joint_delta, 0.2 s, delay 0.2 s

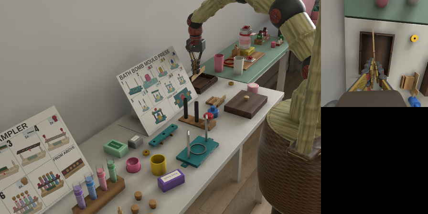R joints 15 49 16 58 0 55 58, 767 -199 95, 0 -1 -100, -96 -29 0, 3. Torso joints 244. Base. Camera -325 989 820, 66 -55 -51, -67 -74 -8

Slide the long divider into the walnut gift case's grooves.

R496508502496502491574497 B500500500
